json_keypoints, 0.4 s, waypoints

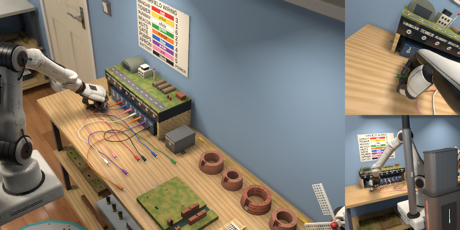R 560 341 -2, 4 21 -98, 97 -23 -1, 0, tips 24 50 155, 26 80 157, 9 62 105, -14 58 94, -31 55 85. Base. Camera -134 -1266 1181, 48 65 -59, 80 -60 0
{"arm": {"points": [554.9, 315.7, 114.9, 550.5, 343.7, -2.1, 569.9, 339.0, -2.3], "thumb": [24.3, 50.0, 154.8], "index": [26.2, 79.8, 157.2], "middle": [8.8, 61.6, 105.3], "ring": [-14.0, 57.5, 93.8], "little": [-30.6, 55.2, 85.1]}, "base": [0.0, 0.0, 0.000]}

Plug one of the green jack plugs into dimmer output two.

{"arm": {"points": [553.7, 315.8, 113.6, 549.4, 343.7, -3.4, 568.9, 339.0, -3.6], "thumb": [25.4, 62.5, 149.2], "index": [27.9, 66.3, 150.8], "middle": [8.8, 60.7, 100.3], "ring": [-14.0, 57.5, 89.6], "little": [-29.7, 56.2, 81.1]}}
